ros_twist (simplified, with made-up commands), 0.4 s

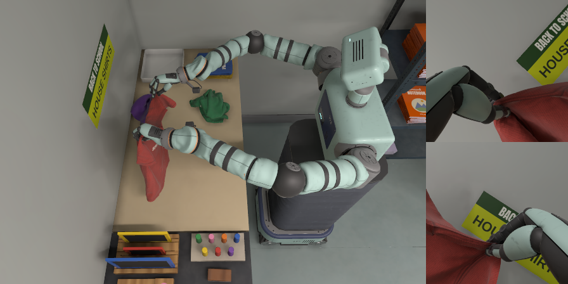R 726 -96 1227, 59 31 -75, 78 1 62, 0, tips 12 36 105, 19 42 106, 3 41 104. L 741 135 1296, 60 -17 -79, -75 22 -62, 0, tips 13 -31 105, 18 -41 105, 6 -40 105. Base. Camera 498 658 2129, 1 -52 -86, -100 1 -1

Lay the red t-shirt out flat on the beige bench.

right_twist: {linear: {x: 0.133, y: -0.013, z: 0.075}, angular: {x: -0.45, y: -0.15, z: -0.07}}
right_gripper: {position: 0.000}
right_thumb: {thumb_x: 0.000, thumb_y: 0.000, thumb_z: 0.000}
right_index: {index_x: 0.000, index_y: 0.000, index_z: 0.000}
right_middle: {middle_x: 0.000, middle_y: 0.000, middle_z: 0.000}
left_twist: {linear: {x: 0.104, y: 0.038, z: -0.058}, angular: {x: -0.04, y: -0.12, z: 0.20}}
left_gripper: {position: 0.000}
left_thumb: {thumb_x: 0.000, thumb_y: 0.000, thumb_z: 0.000}
left_index: {index_x: 0.000, index_y: 0.000, index_z: 0.000}
left_middle: {middle_x: 0.000, middle_y: 0.000, middle_z: 0.000}
cmd_vel: {linear: {x: 0.000, y: 0.000}, angular: {z: 0.000}}
